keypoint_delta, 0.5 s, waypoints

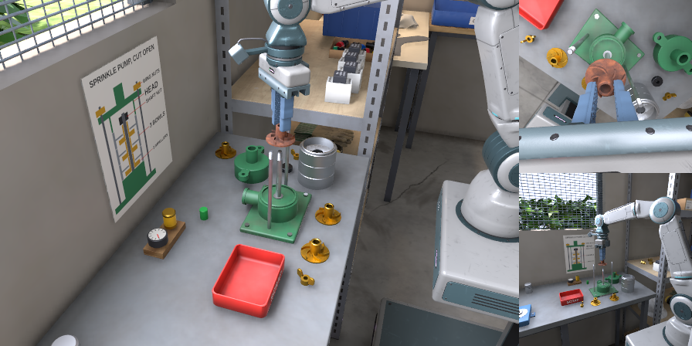R 45 393 755, 0 100 0, -45 0 89, 20. Base. Camera 629, 0 56 83, 100 -1 0

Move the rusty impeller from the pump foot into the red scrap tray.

R472471401491501518509501482
